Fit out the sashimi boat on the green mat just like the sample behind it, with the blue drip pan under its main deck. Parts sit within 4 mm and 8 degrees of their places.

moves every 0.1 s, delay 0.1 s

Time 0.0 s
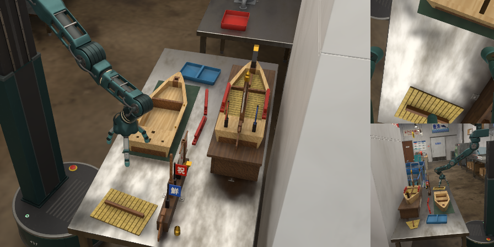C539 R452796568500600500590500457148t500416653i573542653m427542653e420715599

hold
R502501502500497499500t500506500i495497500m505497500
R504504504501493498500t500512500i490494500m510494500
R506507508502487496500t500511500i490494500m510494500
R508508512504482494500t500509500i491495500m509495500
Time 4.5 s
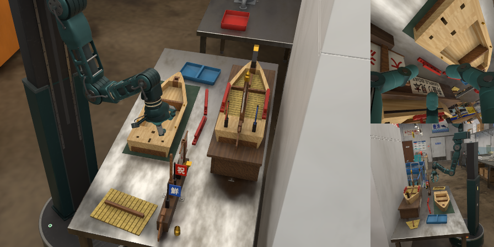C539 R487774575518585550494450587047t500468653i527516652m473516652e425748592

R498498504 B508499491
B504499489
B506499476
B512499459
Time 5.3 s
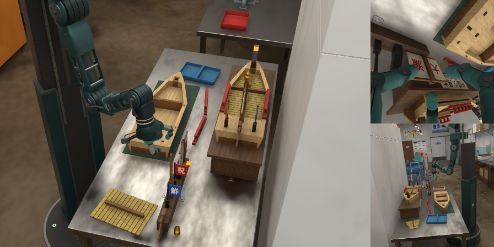C539 R481773546529585544514451586047t500468653i527516652m473516652e425748576

B523498432
B521498436
B517499444
B514499456
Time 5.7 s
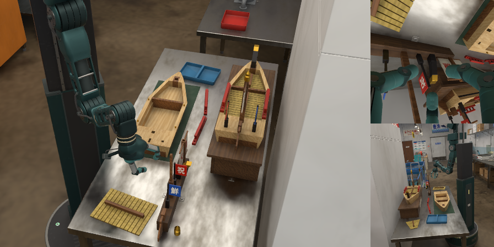C539 R472773525536585538528451582047t500468653i527516652m473516652e423748565

R501500501 B509499470
B504499485
R501499503
hold
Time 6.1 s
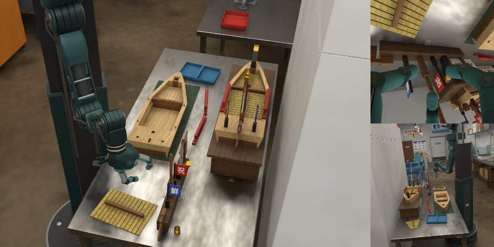C539 R468773517539585536534451580047t500468653i527516652m473516652e421748560

hold
hold
hold
R504505492499496500500 B500500500
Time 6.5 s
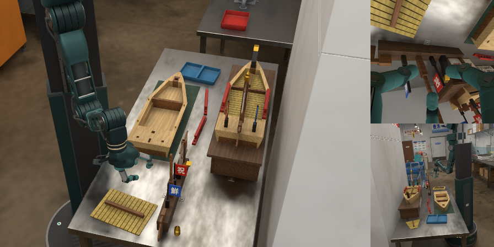C539 R468773518539585536534451580047t500468653i527516652m473516652e421748560

R509509486498492500500
R514514478496487501500
R518519472495484501500
R522524466494481501500
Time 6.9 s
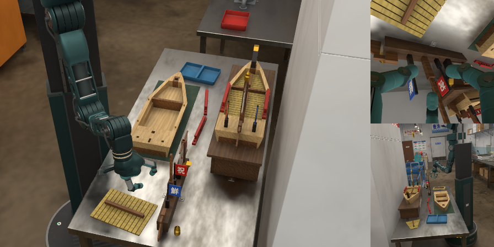C539 R473779509532587538520455587047t500468653i527516652m473516652e425745554

R526527464492478501500
R529528470492477501500
R530527479492477501500
R526525489493479501500
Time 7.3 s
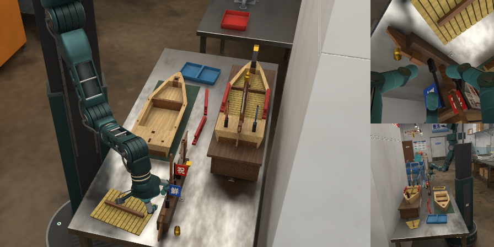C539 R485791497517591538490463593047t500468653i527516652m473516652e434739544

R520521496494482501500
R514517501496487501500
R509513502497491500500
R504507502498495500500
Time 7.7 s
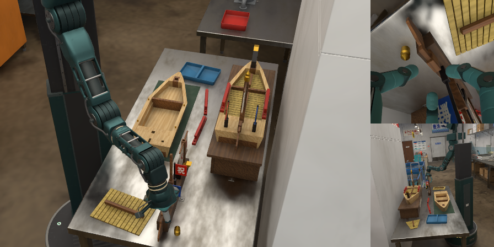C539 R491798497508593535471468590047t500468653i527516652m473516652e439737543

hold
R500500500
hold
R500501500
R500505501
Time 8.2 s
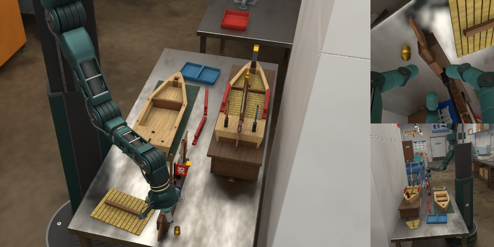C539 R491799497508594535470469590047t500468653i527516652m473516652e439737543

R500510503
R500514503
R500515501
R500514500
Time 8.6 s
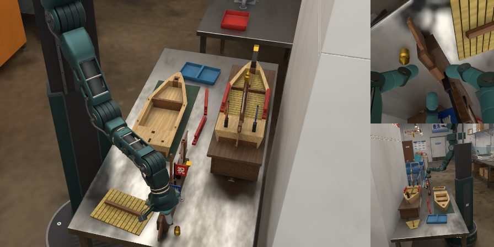C539 R491804498508593535470469590047t500468653i527516652m473516652e439737543

R500512500
R500507500
hold
hold
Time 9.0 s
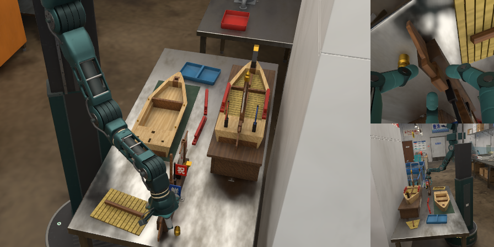C539 R491808497508593535470469590047t500468653i527516652m473516652e439736543

hold
Rt500505500i496498500m504498500
hold
Rt500505500
Rt500505500i496498500m504498500
Rt500505500i496498500m504498500
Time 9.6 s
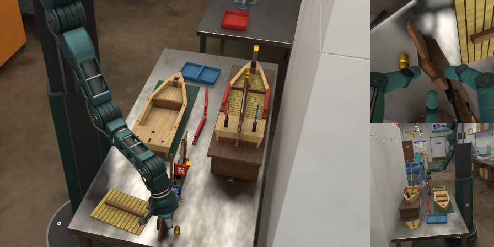C539 R491808497508594535470469590038t500473653i524514652m476514652e439737543

Rt500505500i496498500m504498500
Rt500505500i496498500m504498500
Rt500505500i496498500m504498500
Rt500505500i501500500m504498500
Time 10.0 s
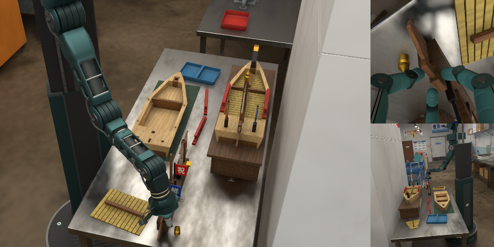C539 R491808497508594535470469590027t500480653i520512652m481511652e439737543

Rt500505500m504498500
Rt500505500m504498500
Rt500505500m504498500
Rt500505500m504498500
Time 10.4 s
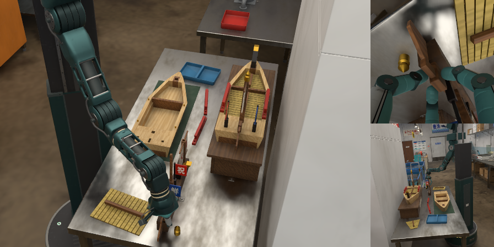C539 R491808497508594535470469590021t500486653i521512652m485509652e439737543

Rt500505500m504498500
Rt500505500m504498500
Rt500505500m504498500
Rt500501500m504498500
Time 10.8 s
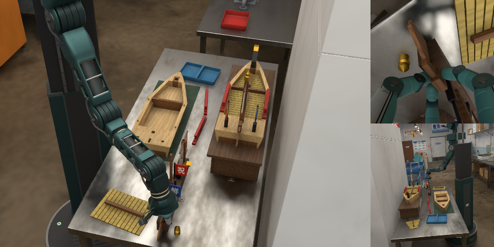C539 R491808497508594535470469590014t500491653i521512653m489506652e439737543

Rm504497500
Rm505497500
Rt500502499m501499499
Rt500513493i484491493m515492490
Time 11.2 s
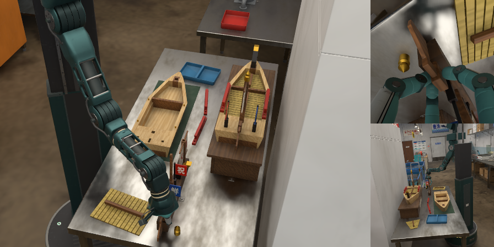C539 R491808497508594535470469590012t500492653i522513653m493504653e439736543

Rt500524485i471483482m527484477
Rt500530478i463479472m534480466
hold
R500495500
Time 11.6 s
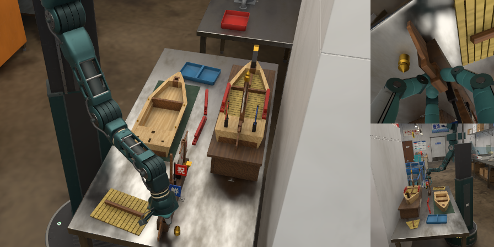C539 R491808497508594535470469590006t500495652i519511651m495503651e439737543

R500487500i466480474
R500480500
R500478500
R500478500
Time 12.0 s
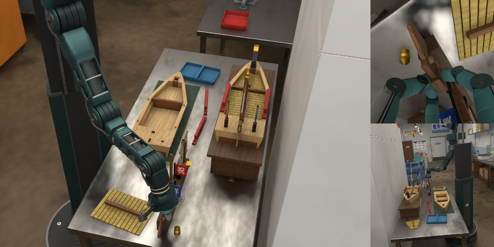C539 R491800497508594534470470590006t500495652i519511651m495503651e439737544

R500479501m533481468
R500484500
R500493500
R500498500
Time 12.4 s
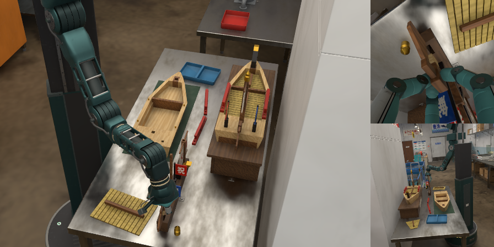C539 R491794497508594534470469590006t500495652i519511651m495503651e439737544

hold
hold
R493493502500501499500
R485486505500502499500
R477483514501502499500
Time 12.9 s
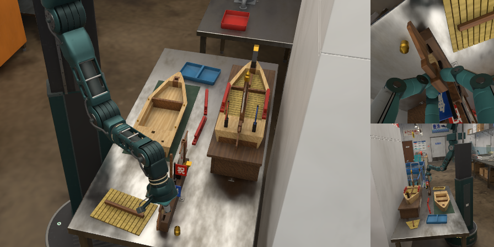C539 R490792498509593534471470591006t500495652i519511651m495503651e438738544

R473482525501503500500
R478487541
R486493554500501501500
R492498561500500502500
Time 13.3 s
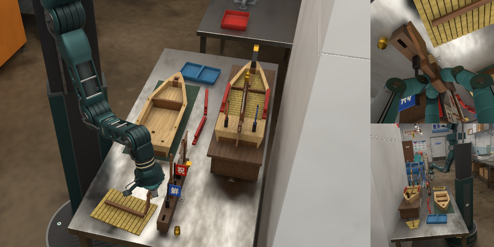C539 R479785514510594534474470592006t500495652i519511651m495503651e427746558

R496501562
R498503561
R498504560
R498505560501499501500
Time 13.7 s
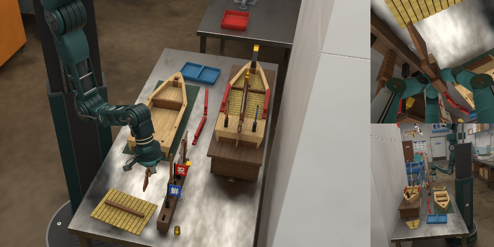C539 R477786540509594533474470592006t500495652i519511651m495503651e417750573

R497506561
R497506561500498500500
R497506560
R496506560501498500500
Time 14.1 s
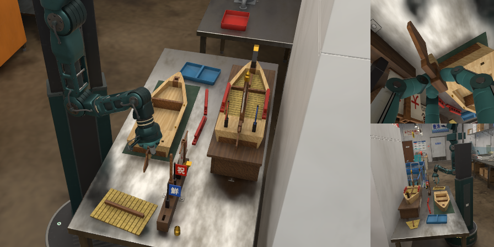C539 R475789566508594533472471591006t500495652i519511651m495503651e406751580

R495507558501498499500
R495509552501498499500
R496510545500498499500
R497510534499499499500
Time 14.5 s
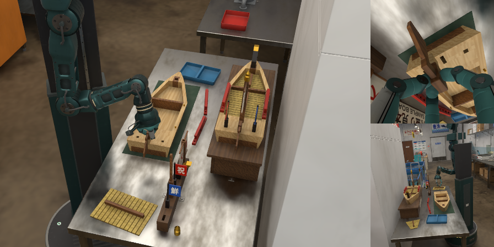C539 R473792588508594532469471591006t500495652i519511651m495503651e399751578

R498509523
R499506511500500500500
R500502504
hold
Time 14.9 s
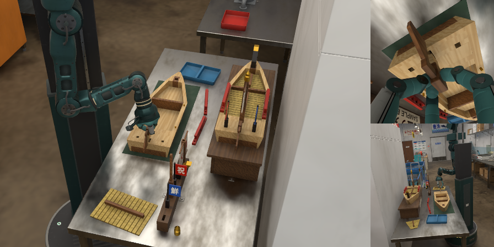C539 R472795594509595531469473591006t500495652i519511651m495503651e399751577

hold
R501504499
R502507499
R501509500
R500508500
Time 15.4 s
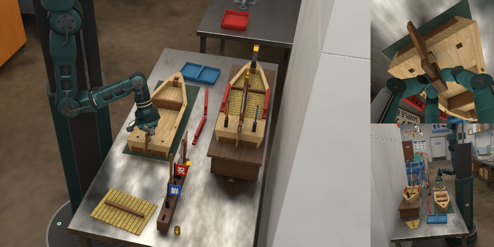C539 R472797594508595532469472591006t500495652i519511651m495503651e399751577

R499510500
R500512500
R500514500
R500515500
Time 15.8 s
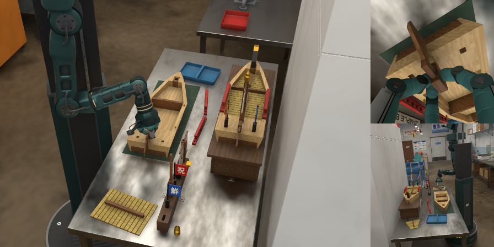C539 R472801594508595532469472591006t500495652i519511651m495503651e398750577

R500510500
hold
hold
Rt500523485i473484482m526485477
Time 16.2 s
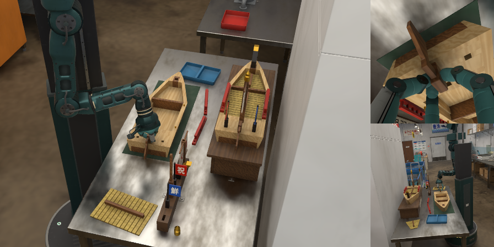C539 R472805594509595532469472591006t500494652i519511651m494503651e398750577

Rt500508496i490494496m510494494
Rt500499500i500500501m499500500
Rt500499500i501500500
Rt500498499i501500499m499501499
Rt500498499i501501499m499501499
Rt500493500i504502500m494503500
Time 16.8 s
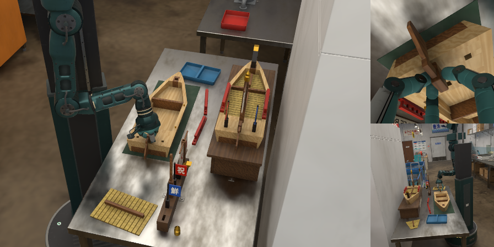C539 R472805594508595532469472591012t500492652i521512652m492504652e398750577

Rt500482500i511506500m488507501
Rt500479500i515508500m483510501
Rt500485501i510506501
Ri504502501
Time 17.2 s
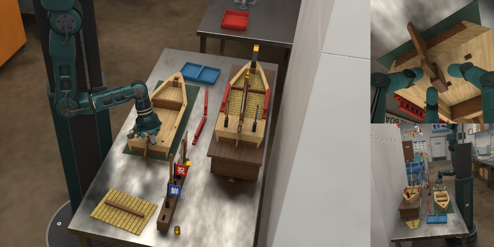C539 R472805594509595532469472591046t500471652i534519652m478513652e398750577

Ri499499500
R500498500i497498500
R500490500i496498500
R500480499499499499500i496498500
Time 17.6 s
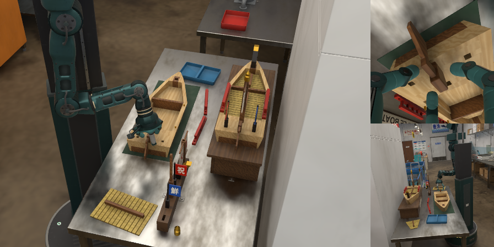C539 R472804594508595532469472591049t500469653i533519652m474515652e398750577

R502474493498497497500i496498500
R505473485496494494500i496498500
R511472471493492490500i496498500
R516473459489491486500
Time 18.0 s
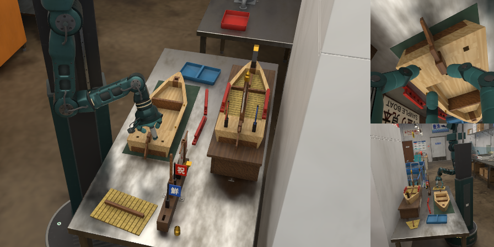C539 R474793590513595528462479590046t500469653i528516653m474515652e397750577

R520474451486491485500
R522475447484491485500
R524475445483491485500
R524476445483492486500
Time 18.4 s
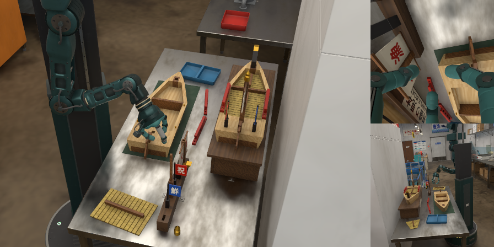C539 R485781566533594510447510584044t500469653i526515652m474515652e395750581

R525477445482493486500
R525480445481493485500
R523488449481493486500
R521497456483494487500
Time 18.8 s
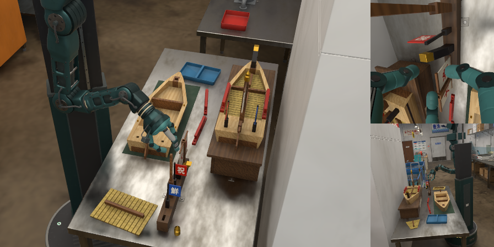C539 R496773542551585491443541571044t500469653i526515652m474515652e398750583

R516508470489495488500
R510515483494497491500
R505512493498499495500
R502505498
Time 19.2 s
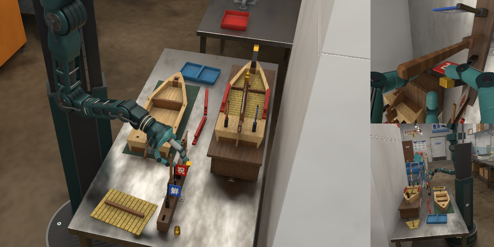C539 R502776533562577486446555563044t500469653i526515652m474515652e399750584

R500501500500500499500
hold
hold
R500507500t500504499i498499500m502499500
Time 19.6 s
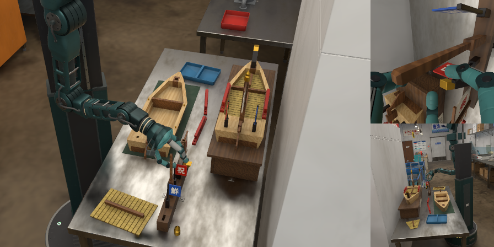C539 R502776533563576486446556563044t500469653i526515652m474515652e399750585

R500515500t500506499i496498500m504498500
R499518500t500505500i496498500
R499518500t500503499i496498499m503498499
R500518500t500510497i487493495m512493495
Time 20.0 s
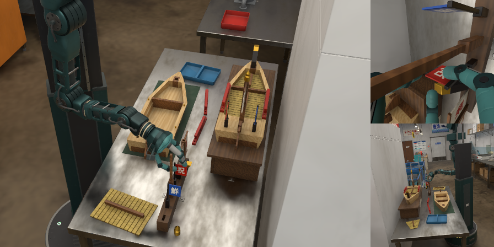C539 R502783533563577486446556563035t500475652i522513652m478513652e398750585

R500516500t500502499i497498499m502499499
R500509500t500506498i493496497m507496497
R500503500t500495502i506503503m495503503
hold
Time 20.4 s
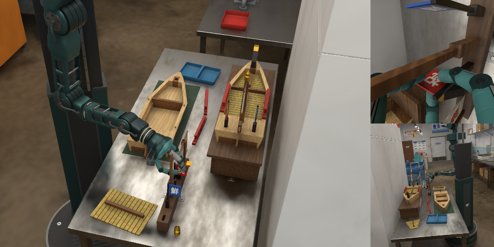C539 R502788533563577486446556563022t500480650i516509650m484509650e398750585

hold
Rt500501501i499499501m500500501
Rt500504500i496498500m504498500
Rt500505500i495497500
Rt500505500i495497500m504498500
